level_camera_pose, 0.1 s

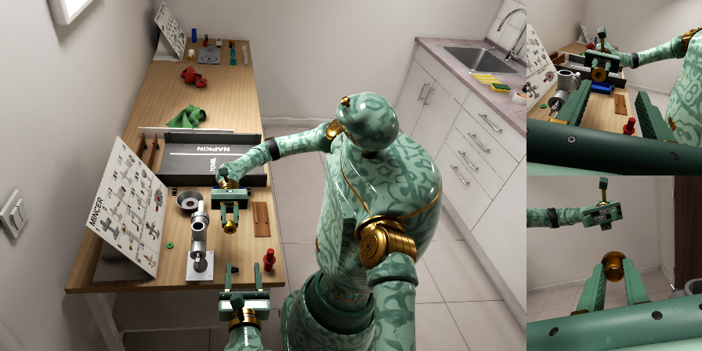R -33 770 685, 9 1 -100, -100 -1 -9, 23. L 10 728 502, -7 0 100, 100 1 7, 56. Base. Camera 1811, 5 65 76, 100 -8 0
R492692421509501400400499491023 L503682376493500600600501507056 B500500500

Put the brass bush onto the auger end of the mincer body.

R492692421509501400400499491000 L498687387492500600600501508056
